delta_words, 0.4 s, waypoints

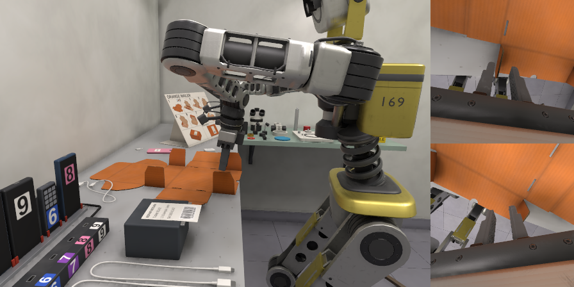R 50 242 998, -2 100 -10, -49 7 87, 24. L 31 255 810, -13 98 13, 19 -10 98, 26. Base. Camera 354, 1 23 97, 100 -2 0

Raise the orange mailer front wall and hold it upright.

R left 16 up 3 near 33 tipaway 3 ccw 27 tipleft 1 L right 2 down 3 away 1 tipnear 2 ccw 1 tipleft 6
